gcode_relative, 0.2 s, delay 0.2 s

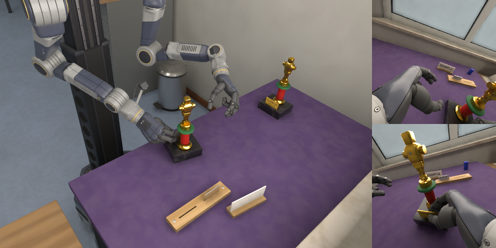R 387 -1 56, 36 69 -62, 90 -43 5, 0, tips 16 39 124, 23 54 125, 7 54 125, -10 43 56, -22 41 51. L 472 138 141, 14 -81 -57, -99 -17 0, 52, tips 15 -13 124, 24 -80 126, 6 -80 125, -10 -40 66, -21 -39 60. Base. Camera 910 -579 774, -48 59 -65, 75 66 5

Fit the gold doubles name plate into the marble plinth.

T1 G91 G1 X0.0 Y0.0 Z0.0 A0.0 B0.0 C0.0 S11.1
T1 M100 (thumb) 0.0 -1.8 0.1
T1 M100 (index) -0.1 1.7 0.0
T1 M100 (middle) -0.2 3.5 0.0
T1 M100 (ring) 0.2 -1.4 3.6
T1 M100 (little) -0.4 0.0 2.9
T2 G91 G1 X0.0 Y0.0 Z0.0 A0.0 B0.0 C0.0 S52.3
